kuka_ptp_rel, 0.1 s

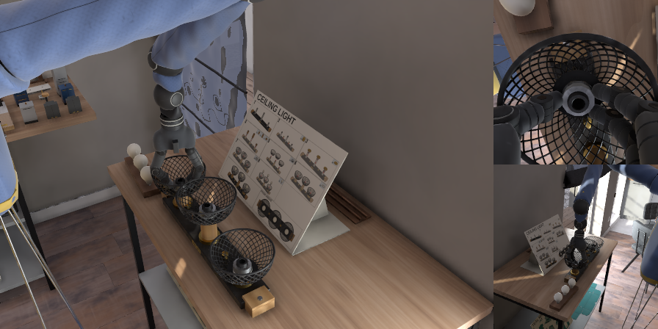R joints 108 19 -130 125 -52 -4 -153, 559 -54 107, 0 0 -100, 95 -31 0, 34, tips 0 -27 177, 15 30 179, -15 28 179. Torso joints 830. Base. Camera 179 -1085 877, 42 72 -55, 86 -51 -2

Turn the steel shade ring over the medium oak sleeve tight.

GRIP(18.5)
SET_thumb({thumb_x 0.0, thumb_y 4.4, thumb_z -1.8})
SET_index({index_x 0.0, index_y -3.4, index_z -1.0})
SET_middle({middle_x 0.0, middle_y -2.9, middle_z -1.8})
